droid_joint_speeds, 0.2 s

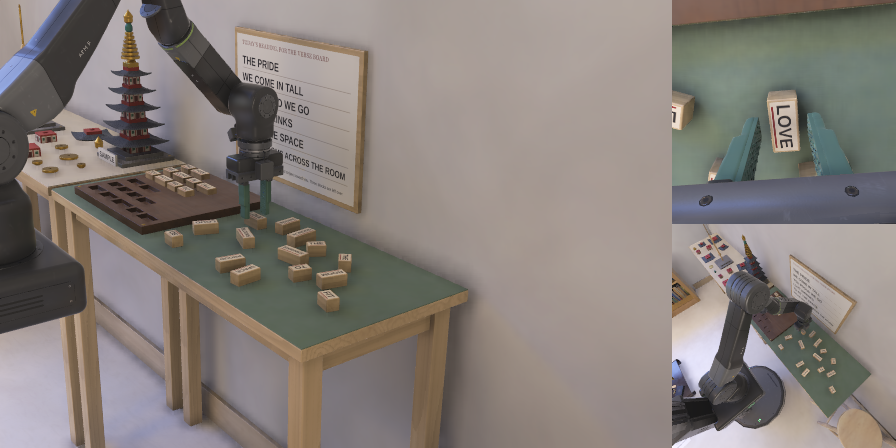R joints -11 55 80 0 45 -79, 605 41 774, 0 0 -100, 100 0 0, 38. Torso joints 419. Base. Camera -294 -1294 1324, 60 72 -34, 77 -63 3

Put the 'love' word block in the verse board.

[0.00, 0.05, 0.01, 0.00, -0.06, 0.00, 0.65, 0.000, 0.000, 0.000, 0.00]
